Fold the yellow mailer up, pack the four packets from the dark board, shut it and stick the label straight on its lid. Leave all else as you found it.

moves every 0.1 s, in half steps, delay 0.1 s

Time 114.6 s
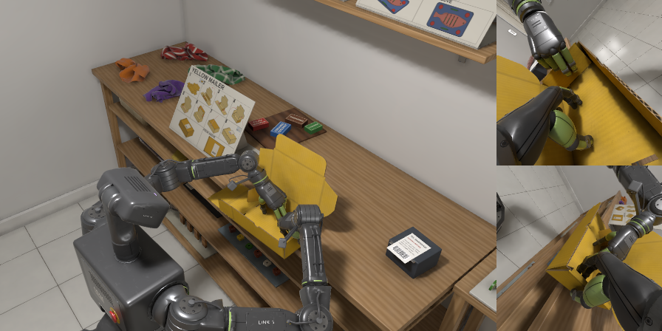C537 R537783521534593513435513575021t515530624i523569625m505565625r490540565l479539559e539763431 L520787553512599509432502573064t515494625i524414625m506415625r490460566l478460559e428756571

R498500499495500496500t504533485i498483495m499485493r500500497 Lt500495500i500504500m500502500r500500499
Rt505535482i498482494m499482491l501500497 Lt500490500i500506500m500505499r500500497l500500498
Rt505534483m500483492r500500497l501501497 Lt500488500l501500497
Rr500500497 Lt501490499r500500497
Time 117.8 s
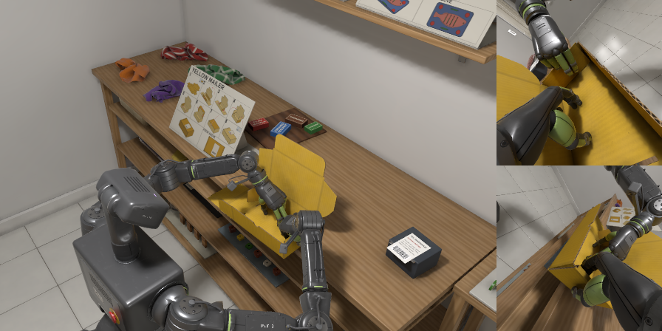C537 R537785521531593520434506575011t515535624i523563625m505560624r490543555l478540553e539766427 L520787553512599509432502573057t514487624i523415625m506415625r490459565l479461559e428757571

Rr500499504
Rt501505499i500499500m500499500r500499504
R503508502491502498500t502509497i500497499m500496499
R502496507486502495500t502516494i500494498m499493497r500500503l500500499
R503492510485500493500t504526489i499489496m499488495r500500501
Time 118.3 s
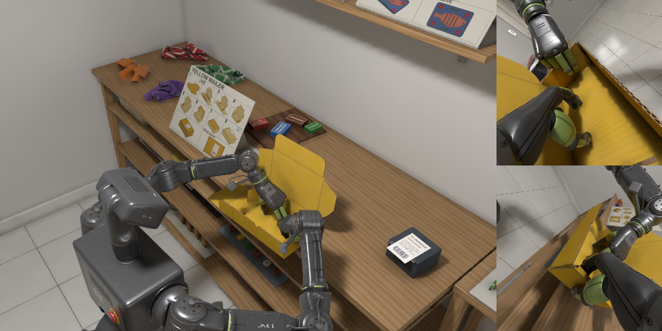C537 R537785521532593518435508575010t515536624i523562625m506560625r490542557l479541554e539765428 L520787553512599509432502573057t514487624i523415625m506415625r490459565l479461559e428757571

R498492509486500492500t503531484i498488495m499486493r500501499l500501498
R495492506490500493500r500501498l500501498
Rt501530485i498489496
Rt501529486i499490497m500488495
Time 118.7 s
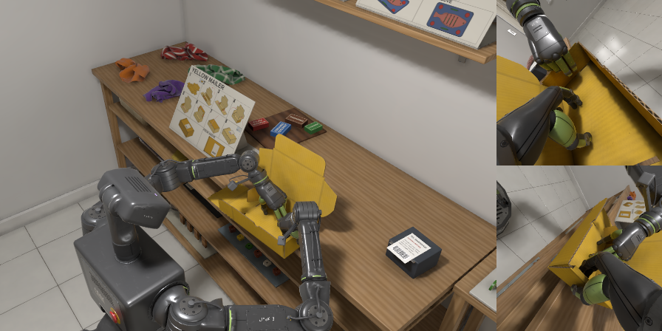C537 R538785521537592509435519574004t517539623i523558623m505557623r490543557l478541552e539762433 L521787553512599509432502573058t514488624i523416625m506415625r490459565l479461559e428756571

Rt502532483i499488496m500486494l500500499
Rt502535481i498487495m500485493r500500499
Rt502537480i498485494m499483492
Rt502537479
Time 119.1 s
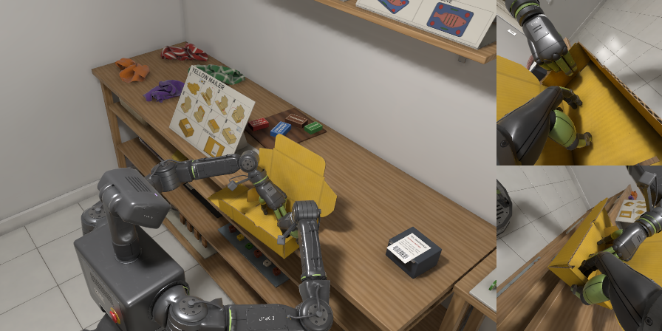C537 R538784521537592509435519574004t517538624i523557624m507557624r490543556l478542551e539762433 L521787553512599509432502573058t514488624i523416625m506415625r490459565l479461559e428756571

R496492502503500500500
R499490502508500503500t502538479
R501488498511500509500
R502488497516502512500
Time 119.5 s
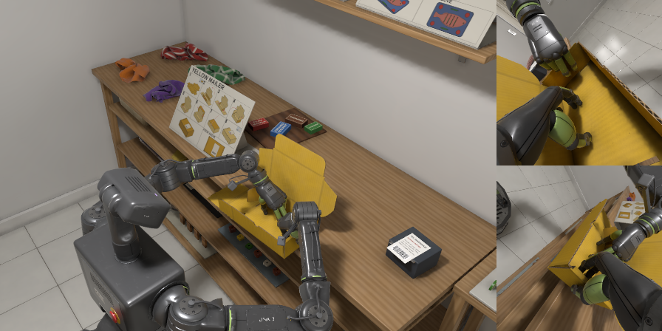C537 R538784521536593511435516574003t517538624i524556624m502556624r490543556l478542551e539763432 L521787553512599509432502573058t514488624i523416625m506415625r490459565l479461559e428756571

R502486497517502513500
R502484497518500516500 L493522502
R502484497519500517500t502537479i496485493m503482490 Le500502500
R501486498514502511500
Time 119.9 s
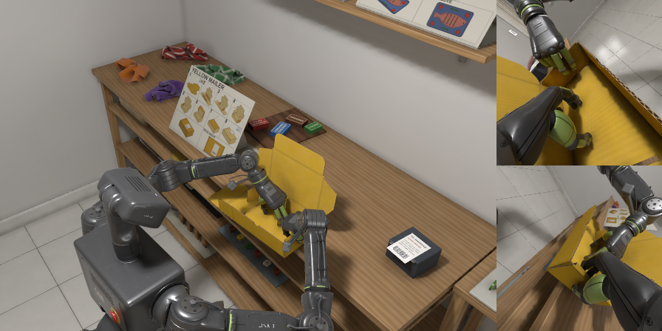C537 R538783521526594522434501575003t516539624i524557624m502557625r490543556l478542551e539766427 L521787553512599508432502573059t514489625i523415625m506415625r490459565l479461559e428756571

hold
Li501500501
hold
R498492499498500499500t501536479
R497494500492500494500
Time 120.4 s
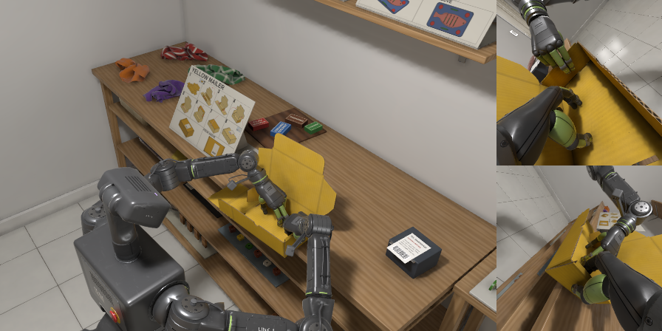C537 R538783521522594527434493575003t516539624i522557624m507558626r490543556l478542551e538768424 L521787553513599508432503573059t514489625i523415625m506415625r490459565l479461559e427756572

R496498502487502487500
R495500504484502485500
R495500504483500487500
R495502504483500487500
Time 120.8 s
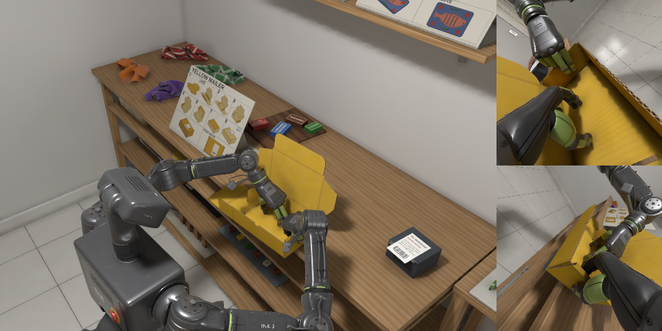C537 R538784521529594520435505575003t516539624i522557624m507557625r490543556l478542551e539766428 L520787553512599508432502573059t514489624i523415625m506415625r490459565l479461559e428756572

R495502504485500486500
R494504501489500489500
R497504500490500493500t500537479m498484491
hold
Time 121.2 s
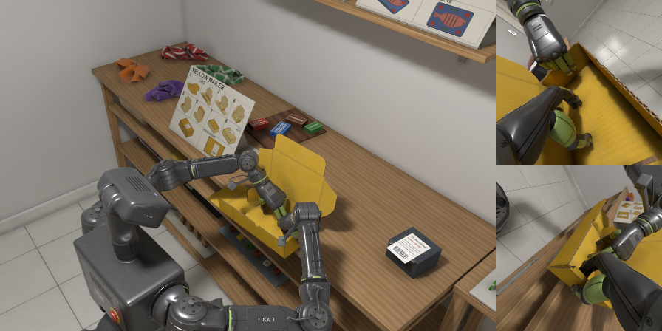C537 R538784521538592511435518574003t516538624i522556624m507557624r490543556l478542551e539763432 L520787553512599509432502573059t514489624i523415625m506415625r490459565l479461559e428756571

hold
hold
R498506499500500500500t498531484i499490496m497487494
R498510499502500501500t496525489i500493498m497490496
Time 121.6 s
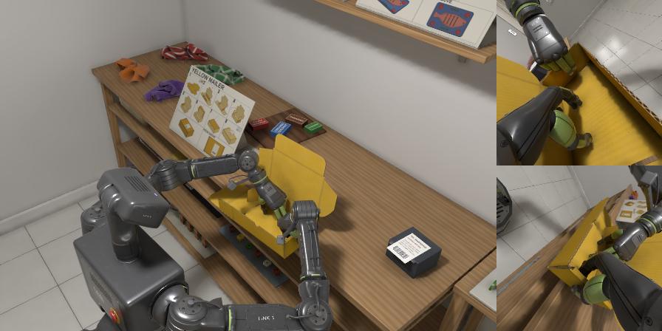C537 R538784521538592509436520574003t516538624i522556623m509556624r490543556l478542551e539762433 L520787553512599509432502573059t514489624i523415625m506415625r490459565l479461559e428756571

R498512499500500503500t495521491i500495498m497493497
R500514500500500503500t496518493i500497499m498494498
Rt496516494i500498499m499496498
Rt497514495i500499500m500497499
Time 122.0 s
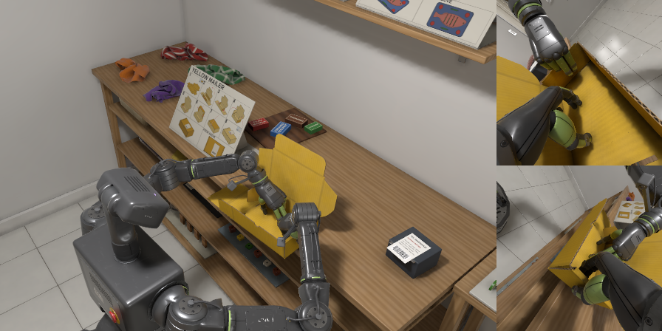C537 R538785521537592511435517574004t514537624i523557623m506556624r490543556l478542551e539763432 L520787553512599509432502573059t514489624i522415625m506415625r490459565l479461559e428756571

Rt497513495
Rm500497500
Rt498512496m500498500
R502516501t498511496
R502520501i500498500
R500522503
R502526501t500511497
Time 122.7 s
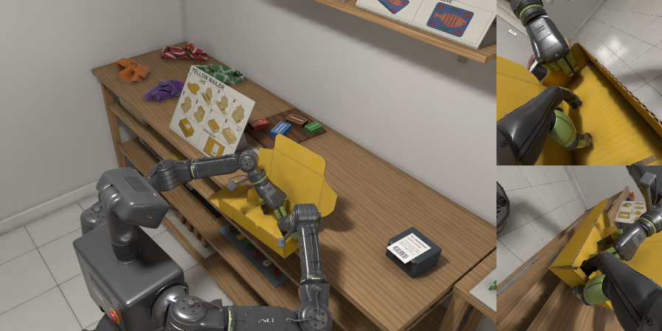C537 R538786521537592511435517574006t512537624i523558624m506557625r490543555l478542551e539764432 L520787553512599509432502573059t514489624i522415625m506415625r490459565l479461559e428756571

Ri500499499
R502524501t504512496m500496498
hold
hold
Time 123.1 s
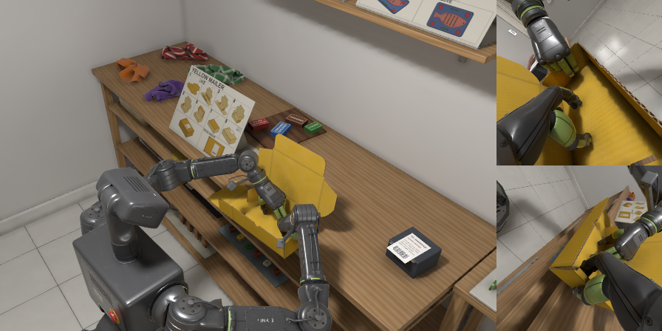C537 R538786521538592511435517574006t512536624i523557624m506556625r490543554l478542551e539764432 L520787553512599509432502573059t514489624i522414625m506415625r490459565l479461559e428756571

hold
R501522498502500507500
R502522497507500510500
R502524497509500515500
R505526496511500516500
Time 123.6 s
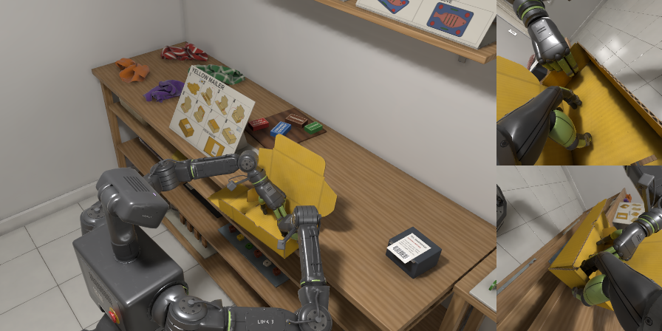C537 R538786522536592514435513575007t513535624i523557623m506556624r490543554l478542551e539765430 L520787553512599509432502573059t514488624i522414625m506415625r490459565l479461559e428756571

R506526495509502512500
R506528495504502508500
R506528495
hold
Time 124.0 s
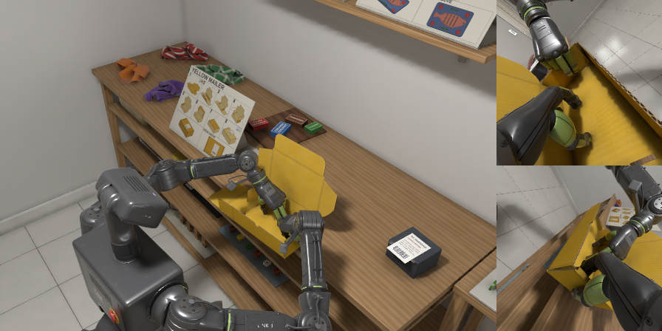C537 R537786522531593521434505575009t513532625i523557623m506556624r490544555l478542551e538767428 L520787553512599509431502573058t514488624i522414625m506415625r490459565l479461559e428756571

hold
R507512498492502501500t502508498m500499499r500500501
R506498499486502495500t502503500i500500502m500502501r500497511l501497509
R503490502486500492500t503506499i500503501m500499500
R499486504486500492500t502512496i499498499m500494498r500498508l501499505
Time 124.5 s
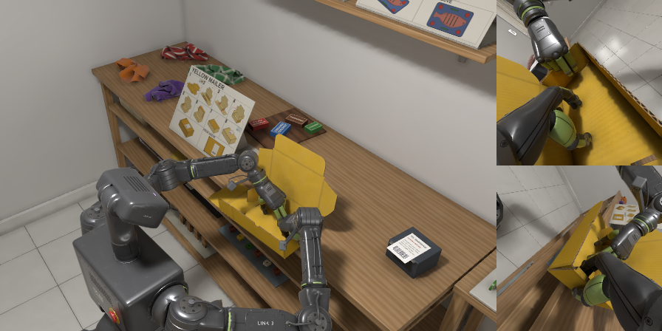C537 R538785522535593514435513575009t514534625i523558625m506558625r490541559l478539555e539764432 L520787553512599509432502573059t514489624i522415625m506415625r490459565l479461559e428756571

R499490504t501519493i499493496m499490495r500501500l501501498
R498494503498500499500t500516494i499495498r500500497l501501497
Rr500500497l501501497
Rt500520493i499495499m500489495r500500497l500501498
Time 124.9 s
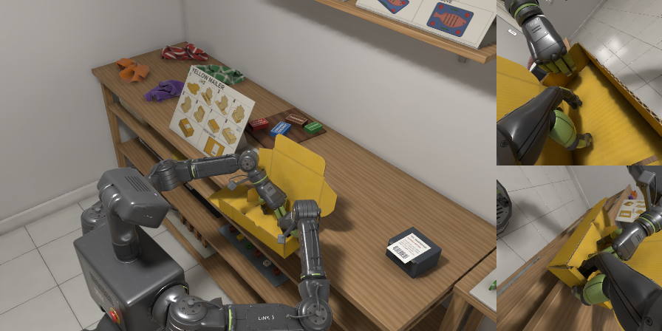C537 R538784522538592509435519574005t515537624i523557623m506556625r490541562l479540556e539762434 L521787553512599509432502573059t514489624i523415625m506415625r490459565l479461559e428756571

Rt502532484i498488495m499484491l500500498
Rt503537480i498485494m499481489r500501497l500500498
Rt503538479m497480488l500501498
R497494500502500501500m495480489r500501498l500501498
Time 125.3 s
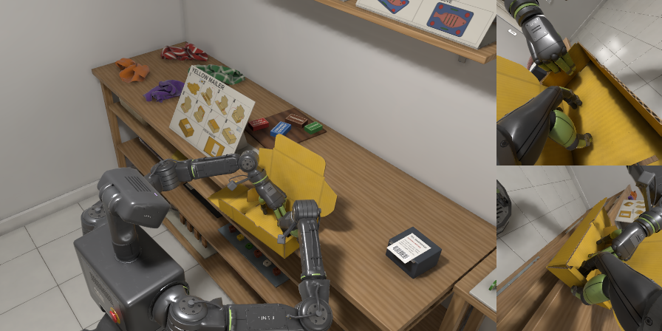C537 R538784522537592509435519574004t516537624i523556624m508556624r490542558l479540553e539762434 L520787553512599509432502573059t514489624i523415625m506415625r490459565l479461559e428756571

R500492500508500506500r500501498l500501498
R502490497514500511500e502506474
R504488495519500515500
R504486495521500516500
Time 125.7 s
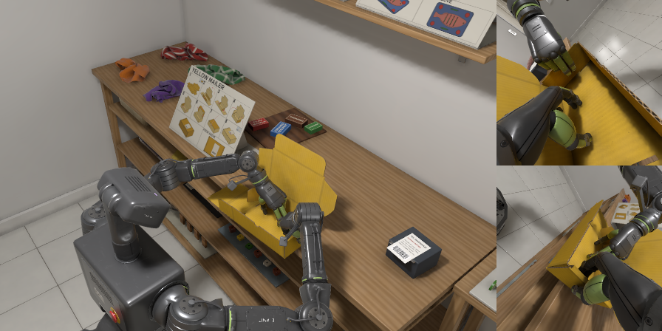C537 R538784522533593514435512575003t515538624i523556624m506556625r490543556l478541551e539763431 L520787553512599509432502573059t514489624i523415625m506415625r490459565l479461559e428756571

R502486497521502516500t503537480i497485493m498479487
R502486497519502515500
R500486497517500513500
R500488497514500511500t503535481m497477486
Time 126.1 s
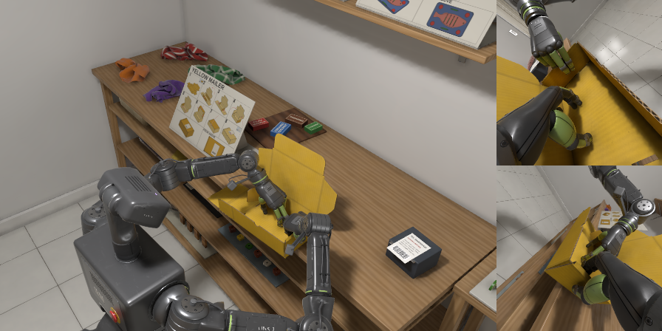C537 R539783521522594527435493575003t514539624i523556624m507557626r490543556l478541551e538768425 L521787553512599508432502573059t514489625i523415625m506415625r490459565l479461559e427756572

R498490499510500507500
hold
hold
R497496500t502532483i498487494m497480487r499501499
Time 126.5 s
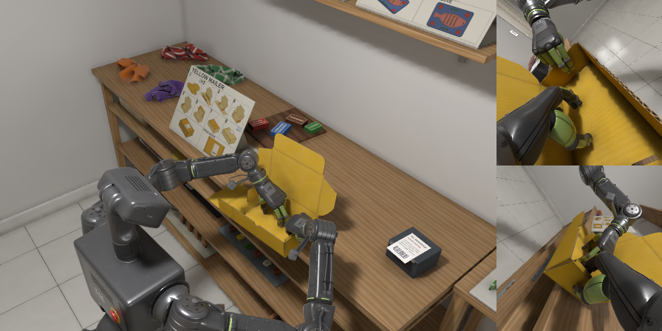C537 R539783521516593534435484574003t514539623i523556624m507557626r490543556l478541551e538770422 L521787553513599508432503573060t515490625i522415625m506415625r490459565l479461559e427756572

R497504500t500525489i499491496m498483490
R498510499t499519493i499494498m498486492
R498512499t498515494i500496498m497487492
R500516497t498513496i500497499m496489494
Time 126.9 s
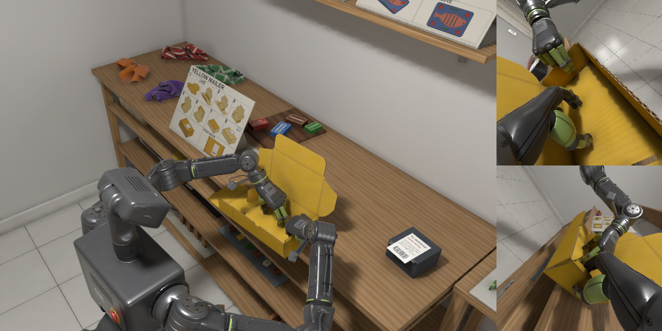C537 R539784521517592535435484574004t514538624i523557624m509557626r490543556l478541551e537771422 L520787553512599509432502573060t514490624i522415625m506415625r490459565l479461559e428756572

R501520498t498509497i500498500m497490495
R501522498
Rt498508497i499499499
R501522498i500499499
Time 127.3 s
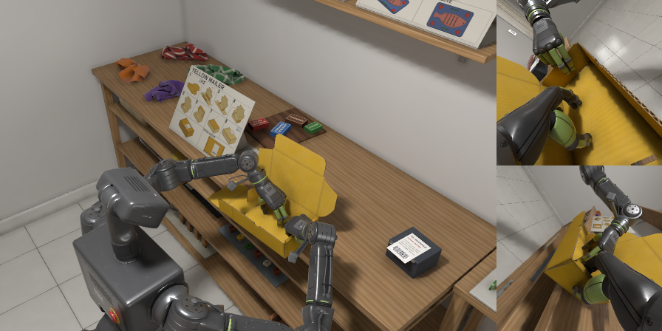C537 R539784521517592536435483574005t513538624i524557625m506558626r490544556l478541551e537771421 L520787553512599509432502573060t514489624i522414625m506415625r490459565l479461559e428756571

Rt499507497
Rt499507498i500499500
hold
hold
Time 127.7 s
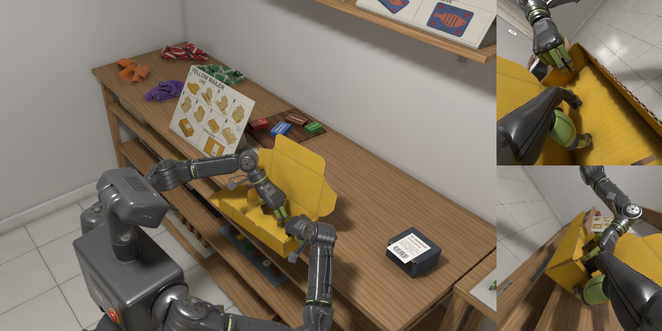C537 R539784521517592536435483574005t513537624i524558625m506558626r490544556l478541551e537771421 L520787553512599509432502573059t514489624i522414625m506415625r490459565l479461559e428756571

R502524497499500504500
R502526497504500508500
R502528497505500509500
R504532498504500508500
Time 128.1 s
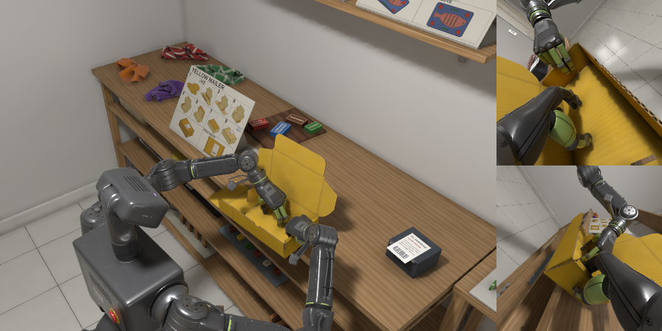C537 R538784521513591540436477573005t513537624i523557625m506557626r490544556l478541551e537773420 L520787553512599509431502573059t514489624i522414625m506415625r490459565l479461559e428756571

R503532500t503510497m500495497
R503534500
hold
hold
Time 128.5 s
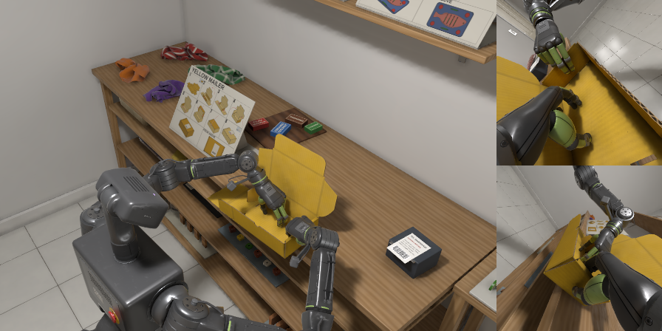C537 R539784521512590542436475572006t513537624i523557624m506557626r490545557l478541551e536774419 L520787553512599509431502573059t514489624i522414625m506415625r490459565l479461559e428756571

hold
R500524500493500502500 L492478504503500500500t502490499i501510500m500509499r500500499
R499518502492500501500 L487438507505502491500t503476496i501517499m500516497r500500498l500499498
R498512503492500501500 L479408517505502481500t503461490i499523497m500522495r500500497l500500497
R496506502 L467412530504502475500t503465489i499520496m500520495r500500497l501500497e449476527
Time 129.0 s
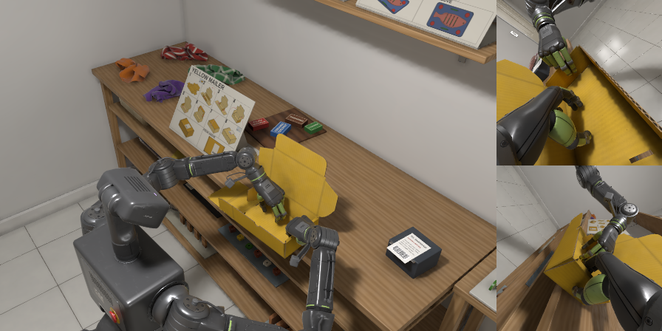C537 R539784521513591540435477573006t513537624i523557625m506558626r489544556l478541551e537773419 L519781554515598511432503573042t515480624i523423625m506423624r490459564l479461558e426754573

R497506500494502501500 L457424546502502474500t499513503i501496501m500496502r500500502l500500502e438482528
L452442556503504477500t498523507i501492502m500492504r500501503
L446470567501502486500r500500504
L447500573t499505502l500500502
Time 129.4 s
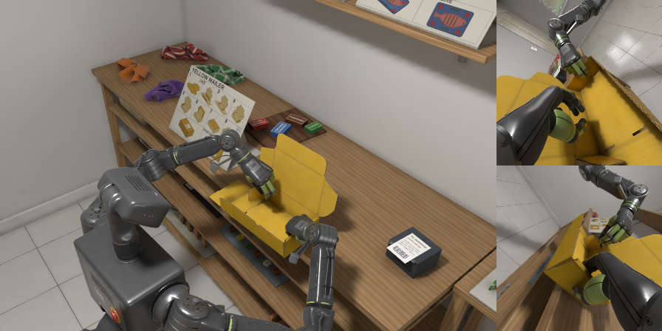C537 R539784522514592538436479574006t513537624i523557625m506558626r489544556l478541551e537772420 L511765563533594513435513575023t516469622i523431625m506431624r490460564l479461558e413751578

L462524556t500494500i500502500m500502500r500499500l501500500
L481540531t500496500i500503500m500504500r500500501l500500501
L493550512
L498550503t500498500i500503500m500504500
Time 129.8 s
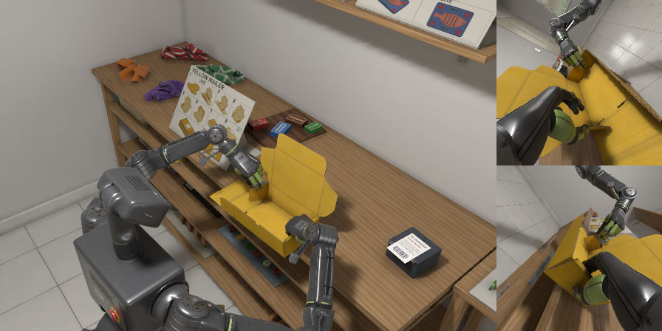C537 R539784522514592538436479574006t513537624i523557625m506558626r489544556l478541551e537772420 L503769575535593512435515575026t515472624i523431625m506431625r490459566l479461559e405755580

L501532496i500503500m500504500
L503512492t500497500i500503500m500504500
L506500489t500497500i500503500m500504500r500500499
L507498488i500503500m500504500
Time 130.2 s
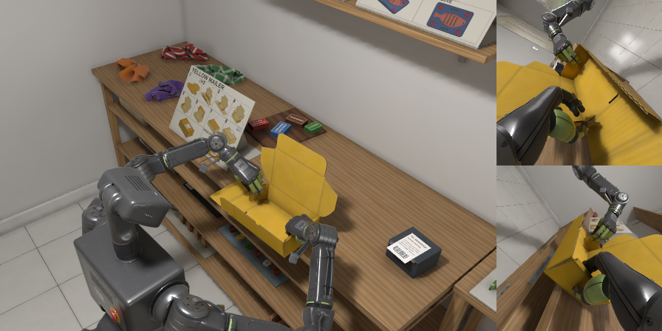C537 R539784522514592538436479574006t513537624i523557625m506558626r489544556l478541551e537772420 L504777575535593512435514575020t515470624i523434625m506435625r490460567l478461560e404758580

L509498489t500497500i500503500m500504500
L507498490t500497500i500503500m500504500
L505498494t499497500i500503500m500504500
L501498496t499497500i500503500m500504500
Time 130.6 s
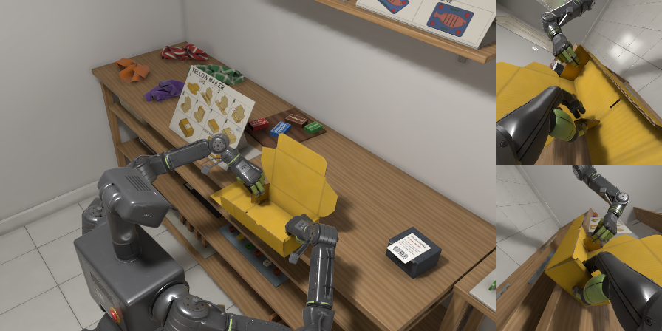C537 R539784522514592538436479574006t513537624i523557625m506558626r489544556l478541551e537772420 L506777573535593512435514575013t516467624i523438625m506440625r490460566l478461560e405758580

L500498497t500496500i500498500m500504500
Lt500496500m500504500
Lt500496500m500504500
Lt500496500m500505500
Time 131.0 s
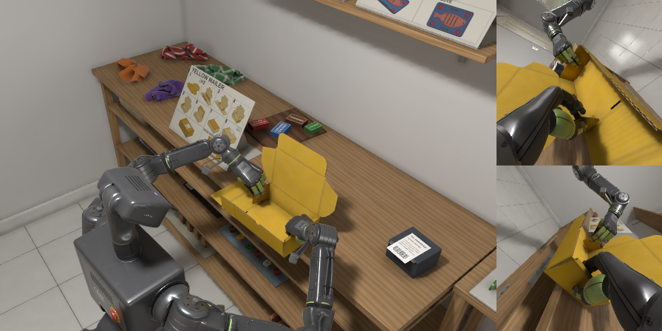C537 R539784522514592538436479574006t514537624i523558625m506558626r489544556l478541551e537772420 L506777573535593512435514575007t515463624i523437625m506445625r490460566l478461560e406758580

Lt501492497i500503499m500503498l501500499
Lt503477490i499511497m499510494r500500498l501500498
Lt505464480i498518493m498516489r500500497l501500497
Lt505466480i498516494m498520488r500500497
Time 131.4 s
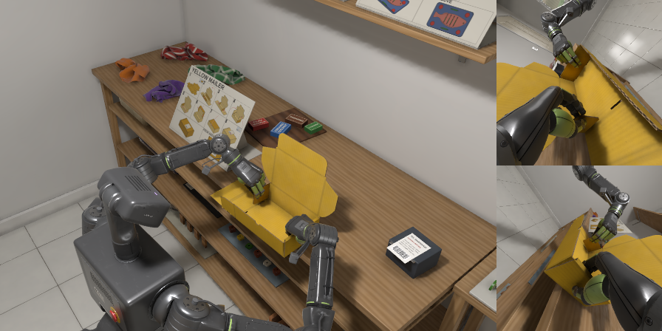C537 R539784522514592538436479574006t514537624i523558625m506558626r489544556l478541551e537772420 L506777573535593512435514575000t516458623i523443623m506445625r490460565l479461559e406758580

Lt504468481i498512495m498522486r500500497l501500497
L494502498505500496500r500500497e485496503
L494506495509498492500l500500498
L492506494507498490500r500500497l500500498
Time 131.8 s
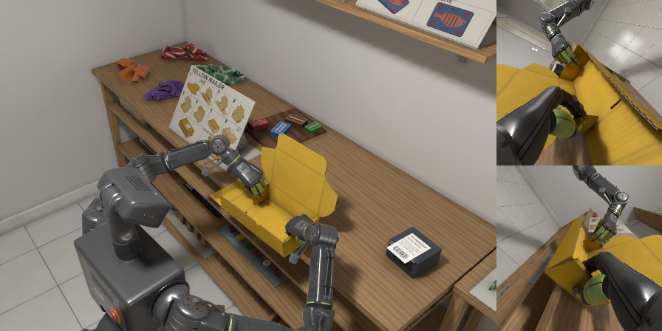C537 R539784522514592538436479574006t513537624i523558625m506558626r489544556l478541551e537772420 L506777572537592515436514575000t515457622i523445623m506445625r490460561l479460555e405758580

L494508495505498494500
L494508498t505469482m498523486r500499497l500499498
L496506499501500498500
hold
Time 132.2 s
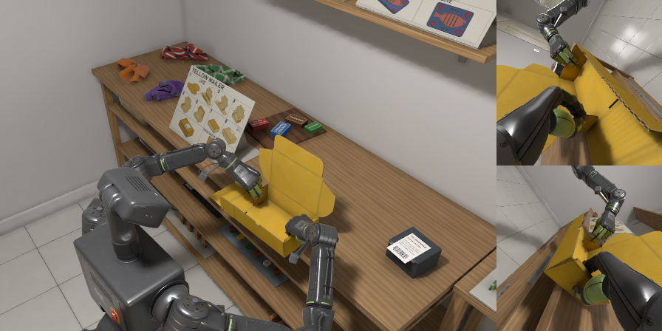C537 R539784522514592538436479574006t513537624i523558625m506558626r489544556l478541551e537773421 L505778572541590518436514575000t515457622i523445623m507445625r490460558l479460553e401759581

L500502500r499499499l500499498
hold
hold
R500512497500500503500 Lr500499499
R500518497502500504500
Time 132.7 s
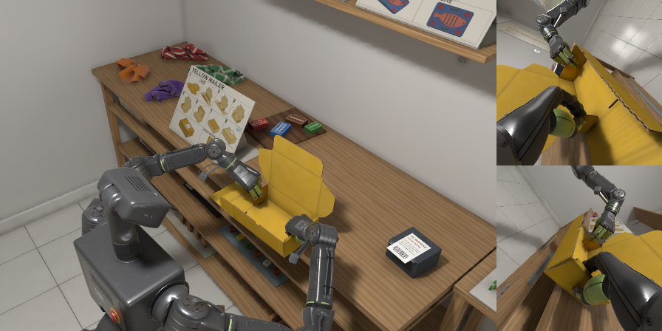C537 R539784522514592538436479574006t513537624i523558625m506558626r489544556l478541551e537773421 L505778572541589518436514575000t516457622i523445623m507445625r490459557l478459551e401759580

R500524497502500504500
R501528496501500506500
R500530497
R500530497
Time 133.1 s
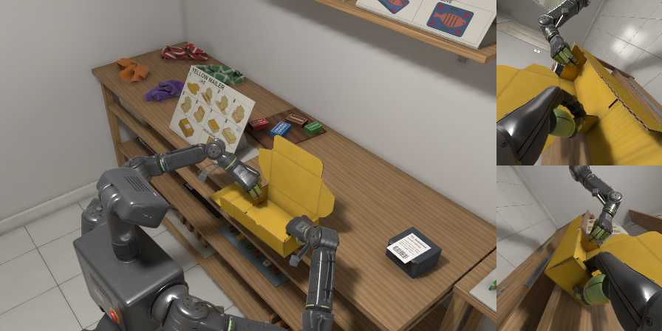C537 R539784522512590542436475573006t513537624i523557625m506558626r489545557l478541551e536774419 L505778572541589518436514575000t516457622i523445623m507445625r490458556l478459551e401759580

hold
R500530497
Lt504470483m497523485r500499499
hold
hold
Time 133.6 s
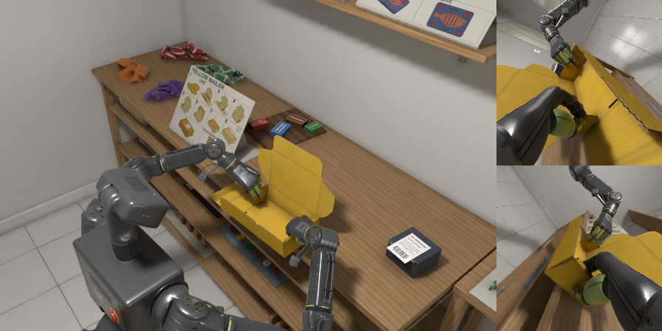C537 R539784522513590542436475573006t513537624i523557625m506558626r489545557l478541551e536774419 L505778572541589518436514575000t516457622i523445623m507445625r490458556l478459551e401759580

R500532497492500501500t503509498
R500534497488500499500t502508498m500495498
R500536497t502507498r500498499
R500536497492500501500i499500500m500495498r500498500
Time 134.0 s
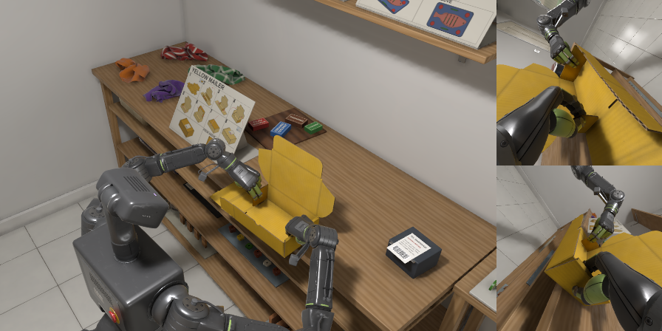C537 R539784522514591539436478573006t513537624i523558625m506558626r490545556l478541551e537773420 L505778572541590518436514575000t516457622i523445623m507445625r490457556l478459551e401759580

R500536497492500501500t502506498l501500501
Rr500498501
hold
Ri501500500m499495498l500500501
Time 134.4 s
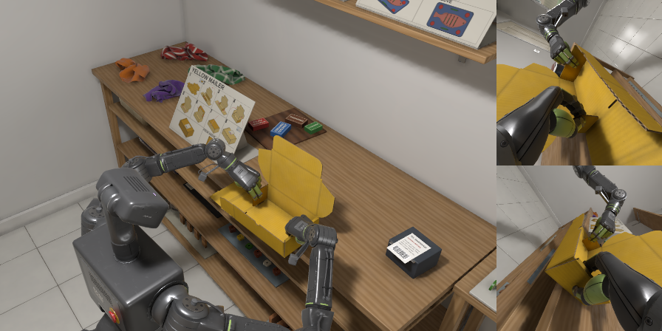C537 R539784522515591539436479574006t513537624i523558625m507558626r490543557l479541552e537773420 L505778572541590518436514575000t516457622i523445623m507445625r490457556l478459551e401759580

hold
Rt502505499r500499501
R500536497
Rl501500501 Lt504470484i498512494m497524484
